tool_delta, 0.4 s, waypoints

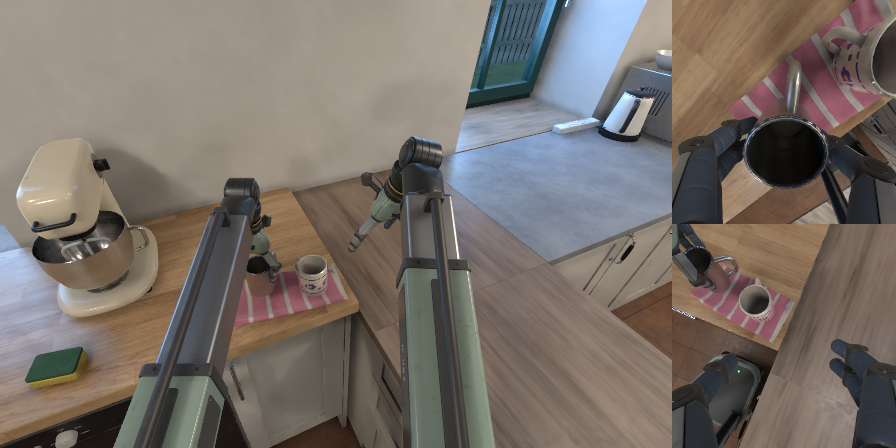R 78 516 603, -28 93 25, 66 0 75, 102, tips 0 -60 145, 12 59 147, -12 59 147. L -197 649 603, 0 100 0, 92 0 -40, 57, tips 0 39 145, 12 -35 146, -12 -35 147. Camera 745, 0 63 78, 100 0 0

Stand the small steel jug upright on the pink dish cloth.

R500500500500500500501t500499500i500500500m500501500 L500500527500500500485t500477495i500518496m500519496
